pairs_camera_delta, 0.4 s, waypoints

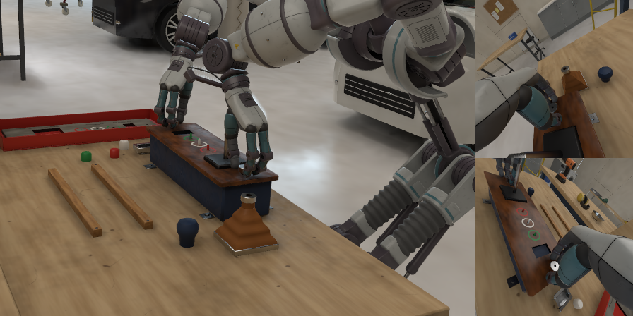R -170 -106 1849, -7 95 32, -41 26 -87, 33, tips 21 31 153, 30 85 155, 5 84 154. L 13 15 1513, -7 95 30, -61 -28 74, 32, tips 22 -32 153, 30 -85 155, 6 -84 154. Base. Camera 606, 6 -95 -31

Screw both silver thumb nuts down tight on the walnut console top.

R: position x=+0 y=+0 z=-1 rotation rx=-0.2 ry=+0.4 rz=-0.3 grip=-6 thumb thumb_x=+0 thumb_y=+4 thumb_z=+0 index index_x=+0 index_y=-4 index_z=+0 middle middle_x=+0 middle_y=-4 middle_z=+0 | L: position x=+1 y=+0 z=+0 rotation rx=+0.0 ry=+0.3 rz=-0.1 grip=-6 thumb thumb_x=-1 thumb_y=-4 thumb_z=+0 index index_x=+0 index_y=+5 index_z=+0 middle middle_x=+0 middle_y=+4 middle_z=+0 | base forward=+0 left=+0 turn_left=+0.0
